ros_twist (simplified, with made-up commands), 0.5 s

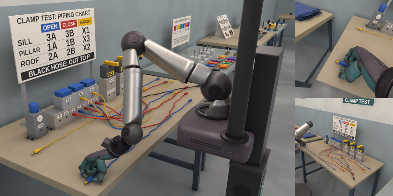R 378 366 -4, 1 42 -91, 100 -2 0, 12, tips 17 28 106, 18 66 108, 6 44 74, -10 41 66, -21 39 59. Base. Camera -227 1044 671, 45 -81 -37, -87 -49 2

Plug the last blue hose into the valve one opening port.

twist: {linear: {x: 0.000, y: 0.000, z: 0.000}, angular: {x: 0.00, y: 0.00, z: 0.00}}
gripper: {position: 0.002}
thumb: {thumb_x: 0.001, thumb_y: 0.010, thumb_z: -0.001}
index: {index_x: 0.003, index_y: -0.018, index_z: -0.001}
middle: {middle_x: 0.000, middle_y: 0.000, middle_z: 0.000}
ring: {ring_x: 0.000, ring_y: 0.000, ring_z: 0.000}
little: {little_x: 0.000, little_y: 0.000, little_z: 0.000}
cmd_vel: {linear: {x: 0.000, y: 0.000}, angular: {z: 0.000}}
